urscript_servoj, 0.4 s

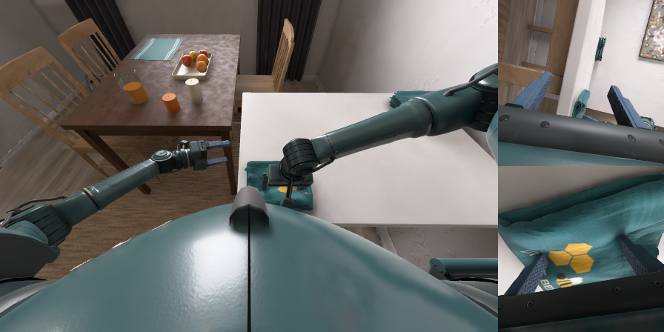R joints 93 31 -121 122 -118 66 -80, 368 -107 802, 20 -1 -98, 1 100 -1, 108. L joints 33 41 -59 79 147 -35 -19, 515 89 796, 37 -91 -20, 0 -21 98, 85. Torso joints 366. Base. Head 0 54. Camera 102 0 1284, 58 0 -81, 0 -100 0
servoj([1.6166, 0.5370, -2.1167, 2.1294, -2.0564, 1.1433, -1.3971]) # right
rq_move(6) # right
servoj([0.5751, 0.7072, -1.0265, 1.3786, 2.5645, -0.6074, -0.3299]) # left
rq_move(58) # left
set_torso([0.366])
set_base([0.000, 0.000, 0.0000])
set_head([0.0007, 0.9484])

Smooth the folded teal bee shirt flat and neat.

servoj([1.6156, 0.5354, -2.1415, 2.2065, -2.1012, 1.1629, -1.3117]) # right
servoj([0.5757, 0.7075, -1.0270, 1.3791, 2.5642, -0.6068, -0.3290]) # left
